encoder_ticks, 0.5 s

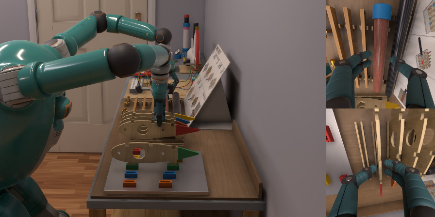R joints 129 45 -89 96 108 -73 -14, 490 17 97, 0 13 -99, 0 99 13, 15, tips 0 -17 146, 12 15 147, -12 15 147. L joints 132 96 -109 97 -74 78 24, 507 422 95, 3 0 -100, 100 1 3, 42, tips 0 30 146, 12 -29 147, -12 -29 147. Torso joints 376. Base. Camera 504 -1585 628, 0 96 -29, 100 0 1
3519,2556,1033,3136,3275,1213,1890,15,0,-17,146,12,15,147,-12,15,147,3548,3140,806,3153,1205,2934,2326,42,0,30,146,12,-29,147,-12,-29,147,376,0,0,2048

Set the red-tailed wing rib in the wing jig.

3513,2556,1031,3141,3268,1220,1893,5,0,-11,146,12,10,147,-12,10,147,3548,3140,806,3153,1205,2934,2327,43,0,30,146,12,-29,147,-12,-29,147,376,0,0,2048
